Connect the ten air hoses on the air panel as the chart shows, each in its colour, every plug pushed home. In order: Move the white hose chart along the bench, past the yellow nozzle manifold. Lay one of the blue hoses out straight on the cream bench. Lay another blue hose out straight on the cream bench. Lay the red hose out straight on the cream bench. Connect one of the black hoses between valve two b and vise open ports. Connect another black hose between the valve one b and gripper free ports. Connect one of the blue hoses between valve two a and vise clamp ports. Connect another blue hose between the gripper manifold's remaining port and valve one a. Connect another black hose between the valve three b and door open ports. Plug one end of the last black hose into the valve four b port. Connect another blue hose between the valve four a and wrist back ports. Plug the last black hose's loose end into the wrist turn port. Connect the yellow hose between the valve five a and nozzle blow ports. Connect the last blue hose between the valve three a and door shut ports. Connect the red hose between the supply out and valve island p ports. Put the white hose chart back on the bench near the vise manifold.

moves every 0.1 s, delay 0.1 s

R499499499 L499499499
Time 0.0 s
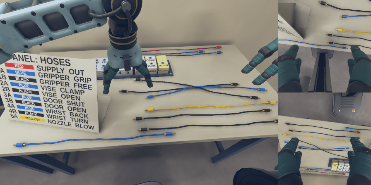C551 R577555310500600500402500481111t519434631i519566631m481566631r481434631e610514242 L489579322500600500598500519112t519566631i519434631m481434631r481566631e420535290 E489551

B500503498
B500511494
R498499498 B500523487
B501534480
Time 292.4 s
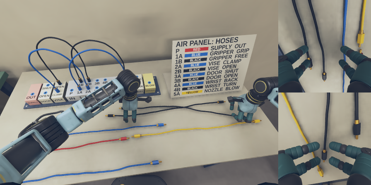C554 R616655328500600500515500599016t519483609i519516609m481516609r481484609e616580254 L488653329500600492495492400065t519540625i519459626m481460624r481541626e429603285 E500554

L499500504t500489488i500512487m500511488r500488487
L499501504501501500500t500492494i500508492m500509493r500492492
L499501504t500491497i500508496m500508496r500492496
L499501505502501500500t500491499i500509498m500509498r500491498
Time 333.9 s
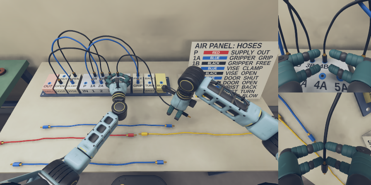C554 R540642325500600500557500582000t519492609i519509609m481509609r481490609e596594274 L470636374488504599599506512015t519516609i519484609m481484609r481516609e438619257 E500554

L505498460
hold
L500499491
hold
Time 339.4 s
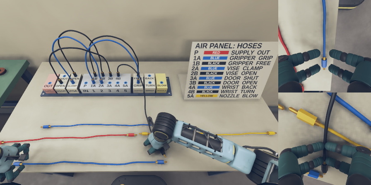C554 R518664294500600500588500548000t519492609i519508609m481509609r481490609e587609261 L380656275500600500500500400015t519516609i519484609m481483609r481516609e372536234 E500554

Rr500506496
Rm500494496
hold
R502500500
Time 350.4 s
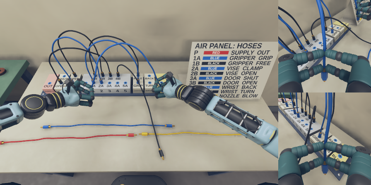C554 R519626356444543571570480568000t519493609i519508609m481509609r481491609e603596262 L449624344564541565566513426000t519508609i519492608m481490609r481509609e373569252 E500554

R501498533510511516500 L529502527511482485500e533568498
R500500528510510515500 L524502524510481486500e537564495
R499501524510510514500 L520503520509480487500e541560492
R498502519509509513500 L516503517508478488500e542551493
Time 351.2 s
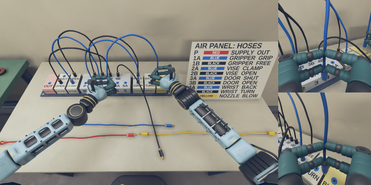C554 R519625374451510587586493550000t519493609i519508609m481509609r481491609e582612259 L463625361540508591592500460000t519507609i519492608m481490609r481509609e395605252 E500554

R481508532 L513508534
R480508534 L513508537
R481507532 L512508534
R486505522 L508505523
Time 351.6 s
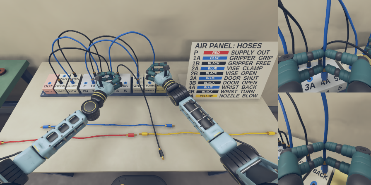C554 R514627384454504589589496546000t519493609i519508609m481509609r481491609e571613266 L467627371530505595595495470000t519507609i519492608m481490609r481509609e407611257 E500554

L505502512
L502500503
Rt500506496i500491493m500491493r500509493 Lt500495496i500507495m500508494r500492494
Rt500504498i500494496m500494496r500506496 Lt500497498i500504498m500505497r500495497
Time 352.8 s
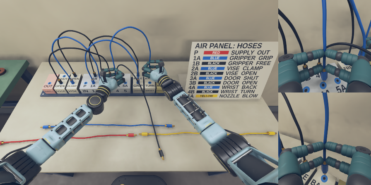C554 R511629390454505589589496546000t519492609i519508609m481509609r481490609e567611272 L469628377530505595595495470000t519508609i519492609m481490610r481509609e412612261 E500554

R503507497499500506500 L501508497503500505500
R504509497 L501510497503500505500
R502507498499500504500 L500508498
R501504499 L501505499
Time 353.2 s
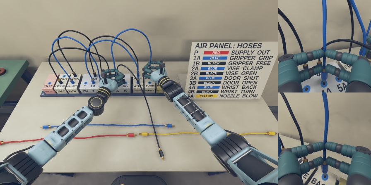C554 R511631389454503589589500546000t519492609i519508609m481509609r481490609e567611272 L469630377530504595595500470000t519508609i519492609m481490610r481509609e413613261 E500554

hold
hold
hold
hold
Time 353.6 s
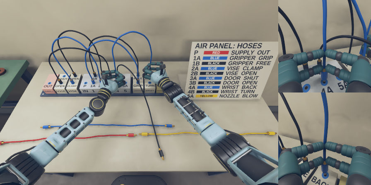C554 R512632389454503589589502546000t519492609i519508609m481509609r481490609e566611272 L470632377530504595595501470000t519508609i519492609m481490610r481509609e414613260 E500554

R500500499 L500500499
R501501499 L500501499
R500503499 L500503499
R501505499 L500505498
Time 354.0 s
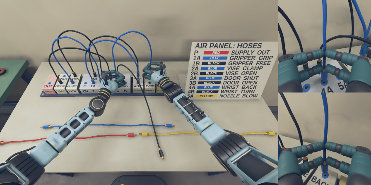C554 R512632390454503589589502546000t519492609i519508609m481509609r481490609e566611272 L470632377530504595595501470000t519508609i519492609m481490610r481509609e414613260 E500554

R500507499 L500507498
R500508499 L500508499
R500507499 L500507499
Ri500494496m500494496r500506496 Lt500496497i500506496m500507495r500494495
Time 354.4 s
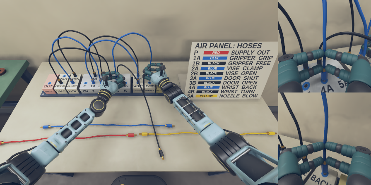C554 R512634390454503589589502546000t519492609i519508609m481509609r481490609e566610273 L469634377530503595595501470000t519508609i519492609m481490610r481509609e414613261 E500554

Rt500504497i500493495m500493495r500507495 Lt500495496i500507495m500508494r500492494
Rt500505496i500492494m500492494r500508494 Lt500494496i500508495m500509494
Rt500506496i500491493m500491493r500509493 Li500509494m500510493r500490493
Rt500506495i500490492m500490492r500510492 Lt500493495i500510493m500511492r500489492
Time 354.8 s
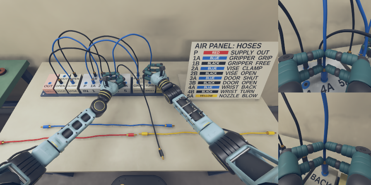C554 R512635390454503589589502546000t519493609i519508609m481509609r481491609e565610274 L469635377530504595595501470000t519508609i519492608m481490609r481509609e415613262 E500554

Rt500507495i500489492m500489492r500511492 Lt500493494i500510492m500511491
hold
hold
R500502499t500511491i500484485m500484486r500517485 L501503499t500489490i500516486m500517485r500484485
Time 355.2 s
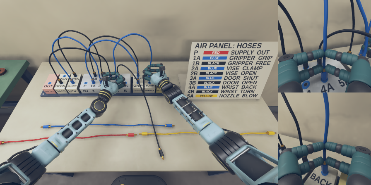C554 R512635390454503589589502546000t519493609i519508609m481509609r481491609e565610274 L469635377530504595595501470000t519508609i519492608m481490609r481509609e415613262 E500554

R500504499t500515485i500478476m500478477r500522476 L501504500t500485485i500521478m500523476r500478476
R500508499t500515485m500478476 L501508500t500484485i500521477m500523475r500478475
R500512499i500478476m500478476r500522476 L501512500
R500515499 L501515499
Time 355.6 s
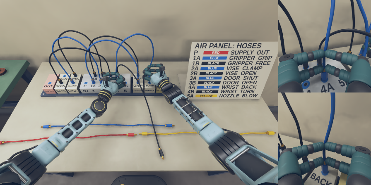C554 R512635390454503589589502546000t519493608i519507608m481508608r481491609e565610275 L469635378530503595595501470000t519507608i519493608m481491609r481508609e415613262 E500554

R501516500 L500516499
R500516501t500514487i500480479m500481480r500520479 L500515500m500521477r500479478
R500515503 L501513502
R499512503 L501513503
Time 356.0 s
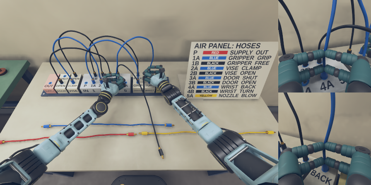C554 R512637391454502589589501546000t519493608i519507608m481507608r481492608e564610277 L469637378530503595595501470000t519507608i519493608m481492608r481507608e415613265 E500554

R499511504i500479478m500480479 L501512503
R499505503t500514486i500479477r500521478 L501506503
R500499502t500515486m500479478r500521477 L501500502
R500498501t500514487i500479479m500480480r500520479 L500498501
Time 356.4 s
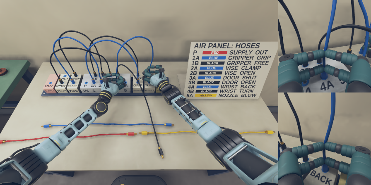C554 R511637392454503589589501546000t519493608i519507608m481507608r481492608e563610278 L469637379530503595595501470000t519507608i519493608m481492608r481507608e415613266 E500554

R500498501t500513489i500481482m500482483r500518482
Rt500511491i500483485m500484486r500517485
Rt500510493i500485488m500486489r500514488
Rt500508494i500488490m500489491r500512491
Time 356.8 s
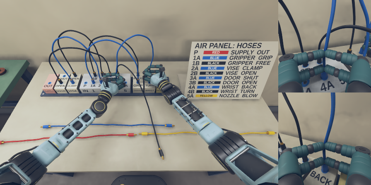C554 R512636390454504589589502546000t519493608i519507608m481507608r481492608e565610274 L469637377530504595595501470000t519507608i519493608m481492608r481507608e415613262 E500554

Rt500506495i500490492m500491493r500509493 L501499500
Rt500505496i500491493m500493494r500508494 Lt500486487i500519480m500520479r500481480
R500499499t500500498i500497496m500498497r500503497 L501499499t500493493i500511489m500512489r500489489
Rt500494500i500505499m500505500r500496500 Lt500504499i500498499m500499498r500502499
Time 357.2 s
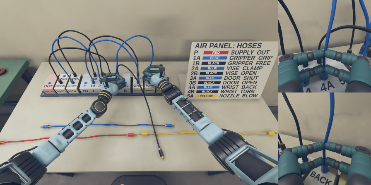C554 R512636390454504589589502546000t519493609i519508609m481508608r481491608e565610274 L469637377530504595595501470000t519507608i519493608m481492608r481507608e415613261 E500554

R501499498t500492500i500508500m500507501r500493500 L500499498t500508501i500491501m500493501r500509501
R505499490t500492501i500508501m500507502r500493501 L498499490t500509501i500490502m500492501r500509502
R513499475t500496501i500505501 L493498474i500492502m500492502r500508502
R520498460i500502500r500498500 L488497459t500502501i500497501m500497501r500503501
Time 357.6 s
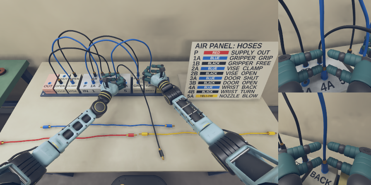C554 R512636389454504589589502546012t519485609i519514609m481514609r481486609e565611273 L469637376530504595595501470011t519514609i519487608m481487608r481513608e415613260 E500554

R525497451m500501500 L485495449
R526496448501500500500 L487495453t500499500i500501500m500501500
R527497448 L492496469
R523498456
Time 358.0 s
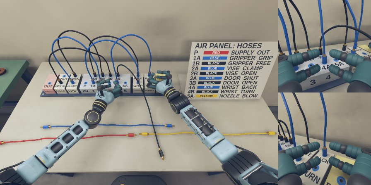C554 R519636376454504589589502546016t519484609i519516609m481516609r481484609e574615259 L465636363530504595595501470016t519516609i519484609m481484609r481516609e407613249 E500554

R516499471
hold
hold
L499500499
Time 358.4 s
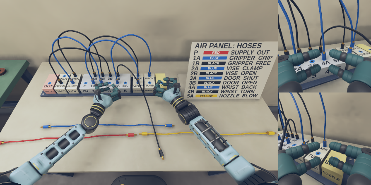C554 R525635365454504589589501546016t519484609i519516609m481516609r481484609e580616248 L464635359530504595595501470015t519516609i519484609m481484609r481516609e405613246 E500554

hold
hold
R504497492496498499500
R507495485492495497500
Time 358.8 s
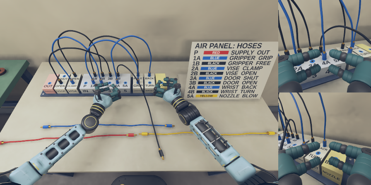C554 R525635364454503589589501546016t519484609i519516609m481516609r481484609e581616247 L464635359530504595595501470015t519516609i519484609m481484609r481516609e405613246 E500554

R506495482487492495500
R504496482483490495500
R501498481480489494500e550462522
R500501477479489494500e549456525
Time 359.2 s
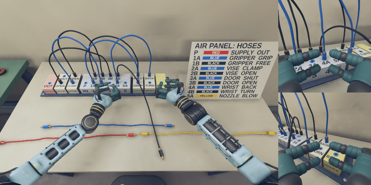C554 R526634360449515584586504551016t519484609i519516609m481516609r481484609e591611248 L464635359530504595595501470015t519516609i519484609m481484609r481516609e405613246 E500554

R499502472477491493500
R499503466477493493500
R497504459476495493500
R495505453476496492500
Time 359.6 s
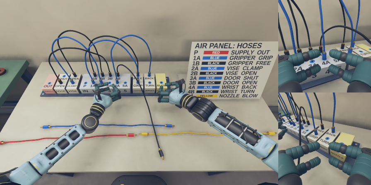C554 R526635352443538573581511558016t519484609i519516609m481516609r481484609e604598253 L464635359530504595595501470015t519516609i519484609m481484609r481516609e405613246 E500554

R494506450476498491500
R493507448477500490500
R493509447478502489500e504495498
R492510446478504488500e500501500
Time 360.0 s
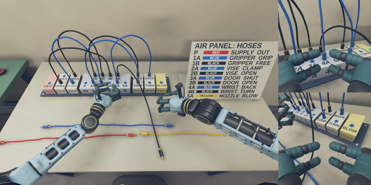C554 R524637336446560559581519556016t519484609i519516609m481516609r481484609e610592253 L464635359530504595595501470015t519516609i519484609m481484609r481516609e405613246 E500554

R492511446479505487500e495506501
R492511446480506486500e490512502
R492512446481507484500e485517503
R492513447482507483500e480521505
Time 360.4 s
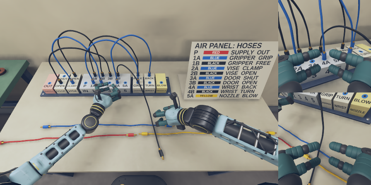C554 R522641319457578545586520547016t519484609i519516609m481516609r481484609e609593252 L464635359530504595595501470015t519516609i519484609m481484609r481516609e405613246 E500554

R493513451483507483500e476524508
R493513456483506483500e472525510
R494512462482505483500
R494511469481504483500
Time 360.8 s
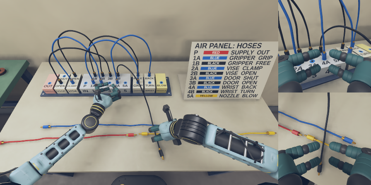C554 R520646303476592531592512536016t519484609i519516609m481516609r481484609e603600254 L464635359530504595595501470015t519516609i519484609m481484609r481516609e405613246 E500554

R495509476480503484500
R496509483480503485500
R497514489483502489500
R498520494487501492500
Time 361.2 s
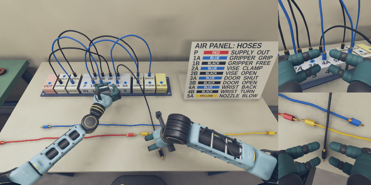C554 R519650294493599512595503531016t519484609i519516609m481516609r481484609e593607259 L464635359530504595595501470015t519516609i519484609m481484609r481516609e405613246 E500554

R499517497
hold
R500504499
hold
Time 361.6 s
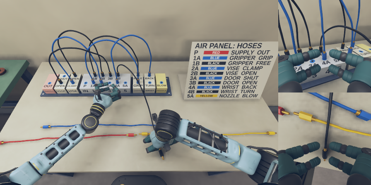C554 R519655292500600500595500530016t519484609i519516609m481516609r481484609e588609261 L464635359530504595595501470015t519516609i519484609m481484609r481516609e405613246 E500554

hold
hold
R501508503500505500500
R502516506500509500500
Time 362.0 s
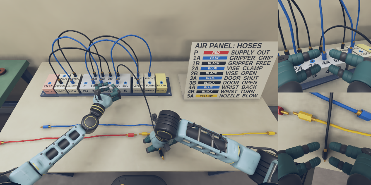C554 R519656292500600500595500530016t519484609i519516609m481516609r481484609e588609261 L464635359530504595595501470015t519516609i519484609m481484609r481516609e405613246 E500554

R502522506
R501523503500505500500
R501519500
R500514499
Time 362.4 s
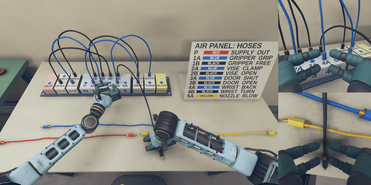C554 R519662294500600500598500522016t519484609i519516609m481516609r481484609e587610259 L464635359530504595595501470015t519516609i519484609m481484609r481516609e405613246 E500554

R501508499
R500504499
hold
hold
Rt500505500i500495500m500495500r500505500
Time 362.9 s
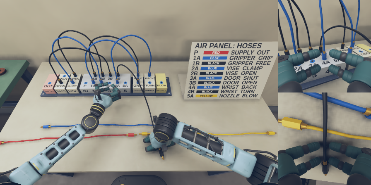C554 R519665294500600500598500522015t519484609i519516609m481516609r481484609e586610259 L464635359530504595595501470015t519516609i519484609m481484609r481516609e405613246 E500554

hold
Rt500505500
Rt500504501i500496501m500496501r500504501
Rt500504501i500496501m500496501r500504501
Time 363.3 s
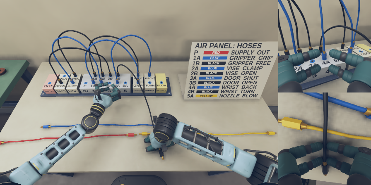C554 R519665294500600500598500522005t519490608i519511608m481511608r481488608e586610258 L464635359530504595595501470015t519516609i519484609m481484609r481516609e405613246 E500554

Rt500505501i500496501m500501501r500499501
Rt500501500i500499500m500499500r500501500
Rt500504497i500494496m500494496r500506496
Rt500506495i500490493m500490493r500510493
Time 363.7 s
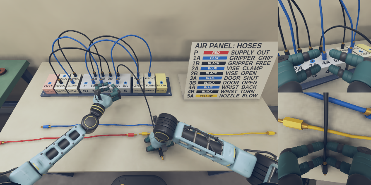C554 R519665294500600500598500522003t519491610i519511610m481511610r481489610e587611259 L464635359530504595595501470015t519516609i519484609m481484609r481516609e405613247 E500554

Rt500508494i500488491m500488491r500512491
hold
hold
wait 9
R501496500
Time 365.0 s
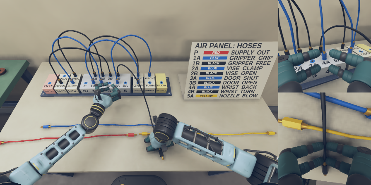C554 R519665294500600500598500522002t519492609i519510609m481509609r481491609e586611259 L464635359530504595595501470015t519516609i519484609m481484609r481516609e405613246 E500554

R501491500
R501482500e503496506
R500476501t500505496i500492495m500492495r500508495
R500480500t500504498i500494497m500495497r500505497
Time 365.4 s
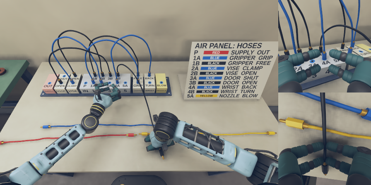C554 R519662294500600500598500522002t519492609i519510609m481509609r481491609e587610259 L464635359530504595595501470015t519516609i519484609m481484609r481516609e405613246 E500554

Rt500505497i500493496m500493496r500506496
Rt500504498i500494497m500494497r500505497
Rt500504497
hold
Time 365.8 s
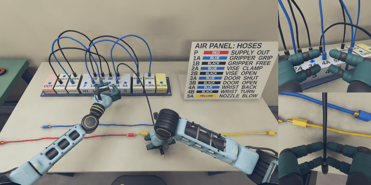C554 R519658294500600500598500522002t519491610i519510609m481510609r481490609e587609260 L464636359530504595595501470015t519516609i519484609m481484609r481516609e405613246 E500554

hold
Rr500506496
R500494506
R500482521
R500473530503500501500
R501474529510499504500
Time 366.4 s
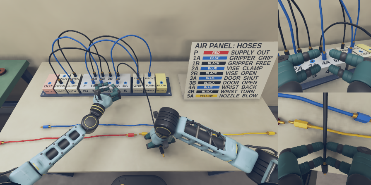C554 R519656297500600500598500522002t519491610i519510609m481509610r481490610e586609262 L464635359530504595595501470015t519516609i519484609m481484609r481516609e405613246 E500554

R501479523516498507500
R502484519520497510500i500493496m500494496
R502484520521496512500i500494496
R502483523521495514500i500493496
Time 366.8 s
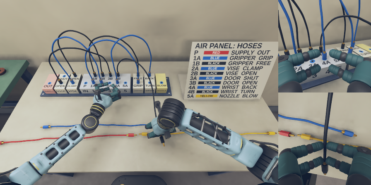C554 R519649306494599513597503524002t519491609i519510609m481509610r481490610e589607263 L464636359530504595595501470015t519516609i519484609m481484609r481516609e405613246 E500554

R502481528520494514500t500505496i500492495m500493495r500507495e528485489
R502480531519494515500t500506496i500491494m500492494r500508494e526483490
R502479535519493515500t500507495i500490493m500491493r500509493e524483492
R501478536520493515500i500489492m500490492r500510492e522484491
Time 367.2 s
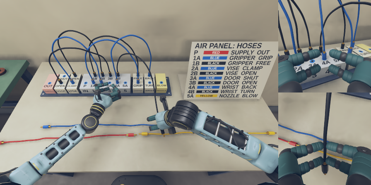C554 R519643315478591534594511531002t519491609i519510609m481509609r481490609e597603259 L464635359530504595595501470015t519516609i519484609m481484609r481516609e405613246 E500554

R501478538521492514500t500508494i500488491m500489491r500511491
R501479539521493513500r500511492
R502481539522493512500
R502482539523494511500
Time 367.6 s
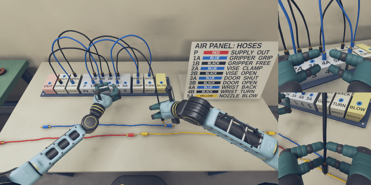C554 R519636328462578550589517542002t519492609i519510609m481509609r481491609e603598257 L464635359530504595595501470015t519516609i519484609m481484609r481516609e405613246 E500554

R502483538524495510500
R501484538524497508500
R501486536525500507500
R500488535525502506500
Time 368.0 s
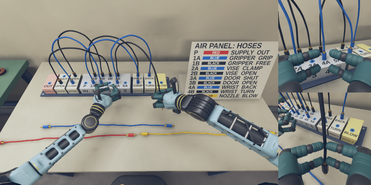C554 R519630341451558565585515551002t519492609i519510609m481509609r481491609e605597255 L464635359530504595595501470015t519516609i519484609m481484609r481516609e405613246 E500554

R499491532525504505500
R497493529525506505500
R496496526524508504500
R495498524524510504500
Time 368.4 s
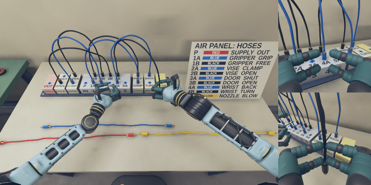C554 R519626352450535579585506552002t519492609i519510609m481509609r481491609e599604253 L464636359530504595595501470015t519516609i519484609m481484609r481516609e405613246 E500554

R494501523522511504500
R493504524519511504500
R490507526514510503500
R486509532509507502500
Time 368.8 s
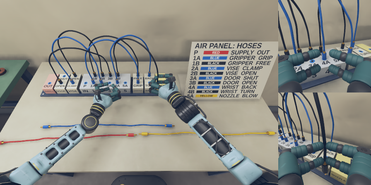C554 R518624361457512589590498544002t519492609i519510609m481509609r481491609e581616246 L464636359530504595595501470015t519516609i519484609m481484609r481516609e405613246 E500554

R483510535
R483510537
R485508531
hold
